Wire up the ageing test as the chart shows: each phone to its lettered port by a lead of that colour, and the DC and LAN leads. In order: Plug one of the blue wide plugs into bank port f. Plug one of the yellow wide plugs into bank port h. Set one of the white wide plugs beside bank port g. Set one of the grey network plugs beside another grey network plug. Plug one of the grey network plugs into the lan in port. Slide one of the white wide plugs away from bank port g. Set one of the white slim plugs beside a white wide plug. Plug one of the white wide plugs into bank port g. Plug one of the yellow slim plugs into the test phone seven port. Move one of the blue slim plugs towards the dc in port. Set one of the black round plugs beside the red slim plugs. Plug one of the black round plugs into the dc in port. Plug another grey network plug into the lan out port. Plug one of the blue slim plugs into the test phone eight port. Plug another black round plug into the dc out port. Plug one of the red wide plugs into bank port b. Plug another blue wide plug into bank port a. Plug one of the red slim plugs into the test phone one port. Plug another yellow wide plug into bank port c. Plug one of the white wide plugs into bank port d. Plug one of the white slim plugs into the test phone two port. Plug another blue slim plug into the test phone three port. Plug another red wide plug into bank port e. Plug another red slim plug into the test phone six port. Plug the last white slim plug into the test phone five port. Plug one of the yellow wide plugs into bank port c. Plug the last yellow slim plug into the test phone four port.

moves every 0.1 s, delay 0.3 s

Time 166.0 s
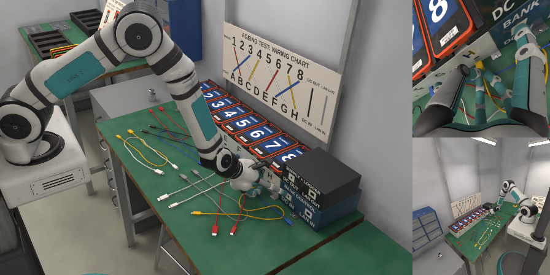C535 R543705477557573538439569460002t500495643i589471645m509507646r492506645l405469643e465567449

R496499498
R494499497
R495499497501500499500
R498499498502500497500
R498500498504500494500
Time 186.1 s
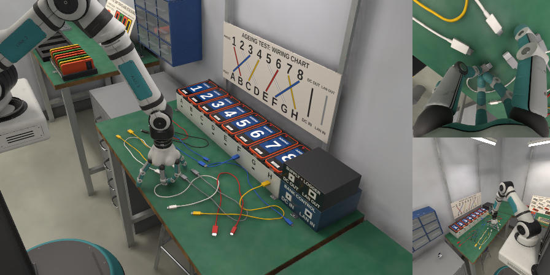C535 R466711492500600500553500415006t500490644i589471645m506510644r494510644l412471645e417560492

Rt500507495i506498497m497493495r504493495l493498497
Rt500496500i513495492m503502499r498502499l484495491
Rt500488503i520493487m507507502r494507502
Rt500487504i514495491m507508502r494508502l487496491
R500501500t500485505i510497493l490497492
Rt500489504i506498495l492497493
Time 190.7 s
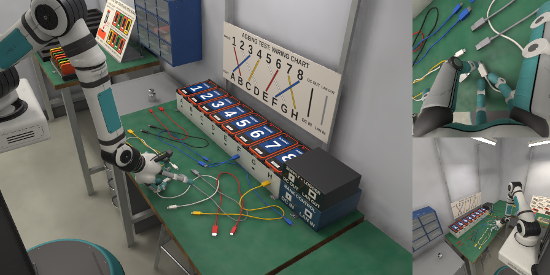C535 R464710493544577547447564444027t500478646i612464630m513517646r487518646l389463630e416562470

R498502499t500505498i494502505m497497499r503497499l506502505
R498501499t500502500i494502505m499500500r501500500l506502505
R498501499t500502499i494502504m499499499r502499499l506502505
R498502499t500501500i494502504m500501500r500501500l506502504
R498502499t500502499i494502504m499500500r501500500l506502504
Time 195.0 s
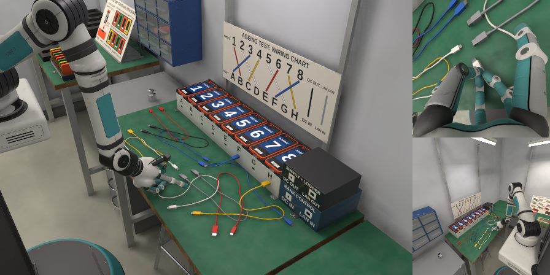C535 R463712491544577547447564445002t500492643i589471645m508505643r492505643l411471645e417564468

Rt500502499m496500499
hold
hold
hold
Rr504500499
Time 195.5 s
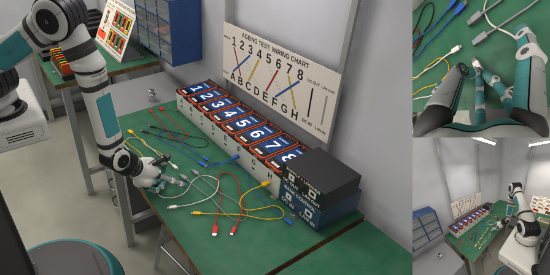C535 R463712491544577547447564445001t500492643i589471645m507505644r492505644l411471645e417564468

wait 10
R500500500
R500497500
R500494500
R499491500
R499490500
R499489500
R499488500
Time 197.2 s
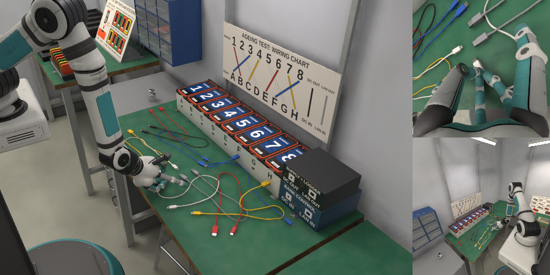C535 R463711491544577547447564444001t500493643i589471645m508505644r492505644l411471645e416563468

R499492500
hold
hold
hold
hold
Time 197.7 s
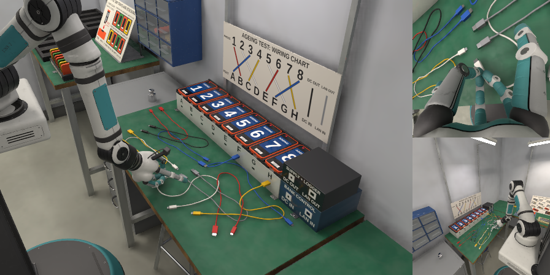C535 R463706491544577547447564445001t500493643i589471645m508505644r492505644l411471645e413559469

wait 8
R506499499
R514498498500501500500
R525498496500503500500
R533498494500504499500
R539497493500505499500
R541497493500505500500
R541497493500505500500
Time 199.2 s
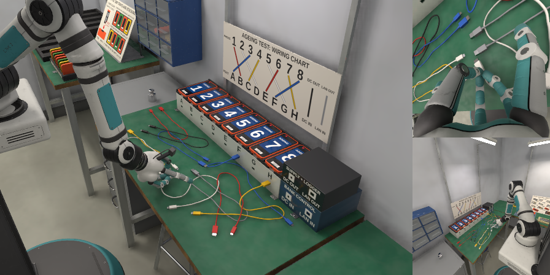C535 R469706490545577546446564446001t500493643i589471645m507505644r492505644l411471645e414560470

R540497493500506499500
R540496493500506498500
R540497493500506499500
R541497493501507499500
R540497494501507498500
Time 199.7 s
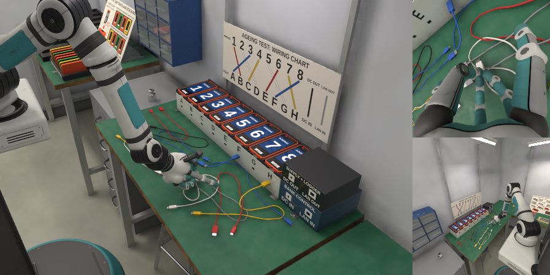C535 R491705486549576542441565451001t500493643i589471645m507505644r492505644l411471645e418565471

R537497498501505498500
R533497504500504499500
R527498512500503499500t500495503i524493484m500503502r500504502l476492484
R522497519t500499503m498500502r502501502
R514498518
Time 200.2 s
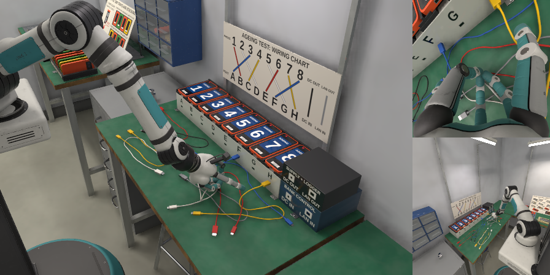C535 R513704483555575537438566459000t500493643i589471645m506506644r493505644l411471645e424573473

R509498513t500503501i506498494m496497501r503498501
R503499506t500504500m495495502r505496502
Rt500502500r505496502
Rt500504498i501499499m494494496r505496496l501501501
Rt500508496i499500500m491490494r507493492l506502505
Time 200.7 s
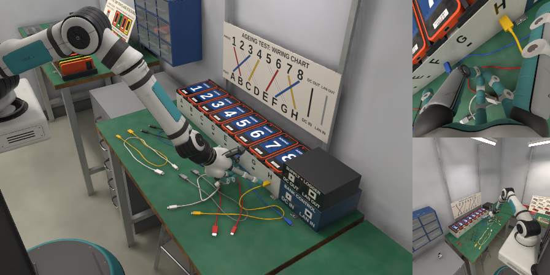C535 R524704491556574536437567460002t500492646i612464630m506507648r493507647l388463630e427577478

Rt500506497i495501504m493493496r506496494
Rt500503498i496501503m494495497r505497496l506502505
Rl506502505
R498499499i502499498l505502504
R496499498i504499497l504501503
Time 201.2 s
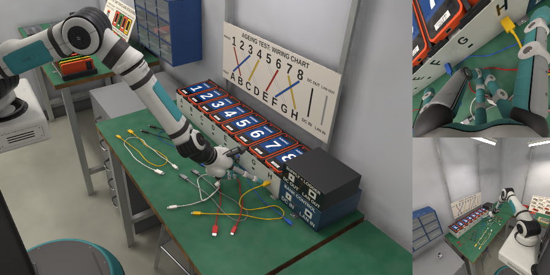C535 R525704491557574536437567460000t500495646i606466635m506505651r493506648l392465633e427577478

R494498497t500501499i504499497m497500499r504498498l500500499
R492498496t500499500i509497492m499503499r503500498l493498495
R491499495t500495500i506498495m501505497r500504498l490497492
R491499495t500498500i506498495m500504498r502501498l492497493
R493498496t500496500m503507499r500503499
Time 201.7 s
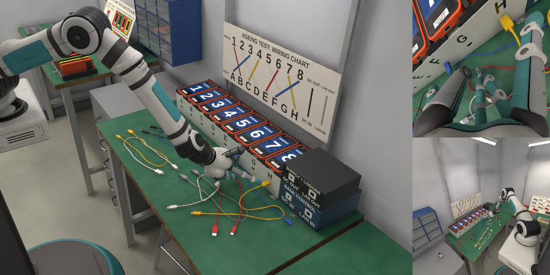C535 R524704490557574536437567460000t500494646i603466637m506504650r493505648l398467638e427576478

R494497497t500498500i504499496m500502498r501501500
R497496499t500495500i503499497m501504498r499504500l498499498
R500495501t500498500i503499497m499501498r500502500
R501495502t500496500m501504499r498504500
R501495502m501502500l496499496
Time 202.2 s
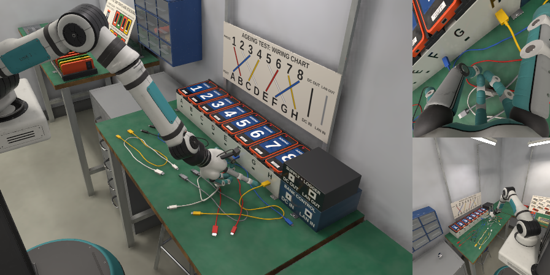C535 R520703488557574536437567461007t500489646i610464632m508510648r493508646l392465633e425574476

R501495501t500495500i503499497m503504500r497504500
R501496501t500498500i503499497m502501500r498502500
R501496501t500496500m503504500r497504500
Rt500493500m504506500r495506500
hold
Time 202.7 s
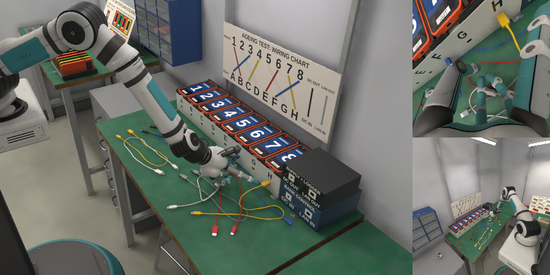C535 R521701488557574536437567460016t500484646i611464631m509513646r491513646l392465633e425573477

Rt500496501
hold
hold
R498497500497497499500
R498495500493492499500
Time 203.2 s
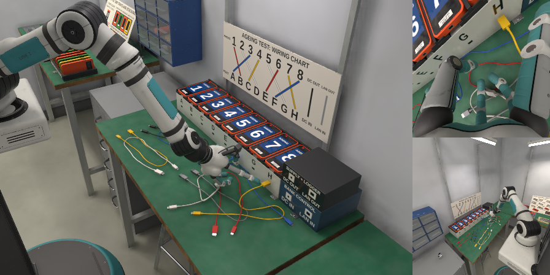C535 R521701489557574536437567460032t500476647i612464630m514519646r486519646l392465633e425573477

R497493500487486498500
R496492499483480497500
R495491499481476497500
R495491499480475496500
R495492500481474497500
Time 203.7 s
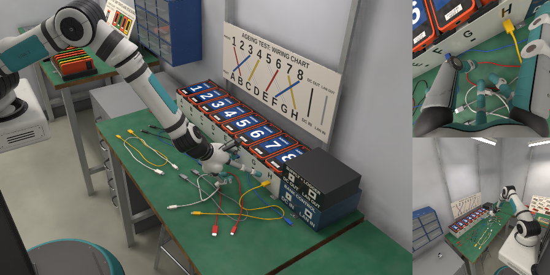C535 R520699489553578534446561442033t500476647i612464630m514520646r485519646l392465633e424571478

R495493500482474498500
R496494499482473498500
R496496499482473498500
R495497500483473499500
R495497500484472500500
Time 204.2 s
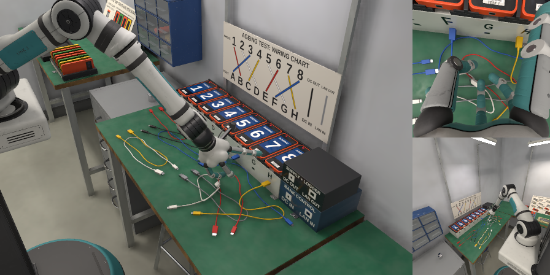C535 R518696488543586528487536408033t500476647i612464630m514520646r485519646l392465633e422568480

R496498500485471500500
R496500500486471501500
R495502499486471502500
R495502499487471503500
R496503500488471504500
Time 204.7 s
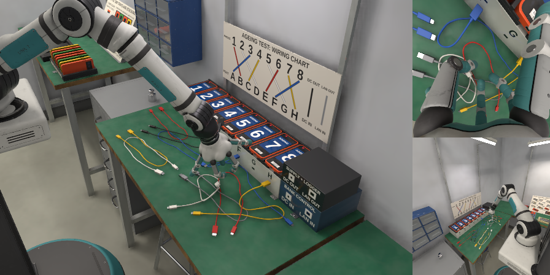C535 R516695488531593520538507408033t500476647i612464630m514520646r485519646l392465633e422567483

R496504501488471505500
R496505500489470506500
R496506500490470506500
R496507500491471507500
R496507501492473507500
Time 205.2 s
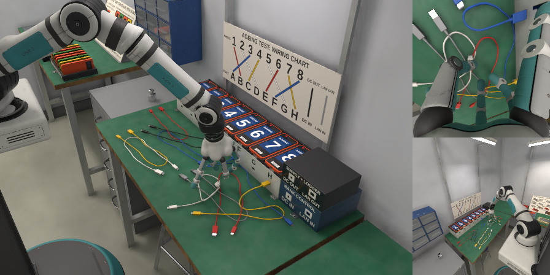C535 R514697487516598510581493442033t500476647i612464630m514520646r485519646l392465634e424571485

R497505500495480506500
R498503500497487504500
R498501500498494502500
hold
hold
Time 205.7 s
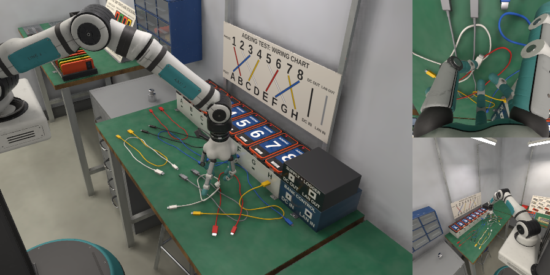C535 R512701487501600501599499486033t500476647i612464630m514520646r485519646l392465634e428578488

hold
R499499500500505499500
R499499500501511499500
R498499500501518498500
R497499500501525497500
R496499501501529497500
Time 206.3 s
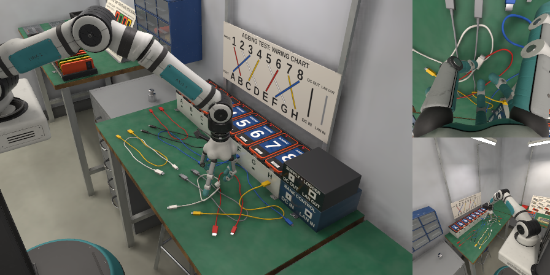C535 R512701487500600500599500489033t500476647i612464630m514520646r485519646l392465634e429579489

R496499501501531497500
R496499500502532497500
R497499500502532497500
R497499500503531497500
R496499501503531497500t500501499i501500499m500499500r501500500l495498496
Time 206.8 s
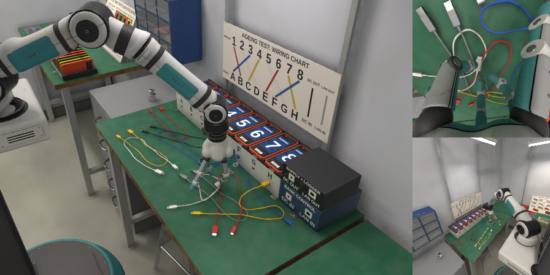C535 R511702487505600500582496444033t500476647i612464630m514520646r485519646l392465634e427576489

R496499500503531497500i502499498l496499496
R496499501504531498500t500501500
R497499501504531498500i502499498l498499498
R497499500504532497500
R496499501505531497500
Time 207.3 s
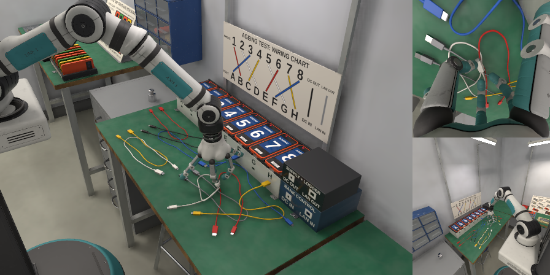C535 R510702487511599501537497407032t500476646i611464631m514519646r486520646l389464631e426573489

R496499501506531497500r500499500
R497499500506531497500
R496500500506531498500
R496500501506531498500
R497499501506531497500
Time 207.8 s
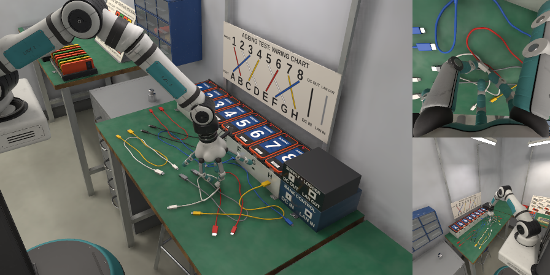C535 R509702488516599502478506403031t500477647i613463629m514519646r486519646l387463629e424570488

R497499501507531497500
R496499501507530498500
R496499501507529498500t500503498i499500501m499499499r501499499l501501501
R497500501507527498500t500501500i500501500m500500501r500500501l500501500
R498499500505521498500t500502500i499500501m499499500r501499500
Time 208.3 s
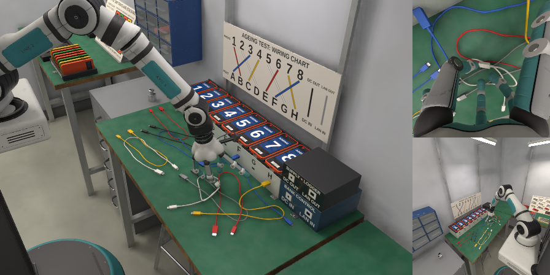C535 R507702488522597502429518432031t500477647i613463629m514519646r486519646l387463629e423567488

R498499500504514499500t500504498i498501502m498497498r502497498l504501503
Rt500499500i502499498m500499500r501500500l499499499
Ri502500498r500501501
R499499500500500500500m501501501l498499498
hold
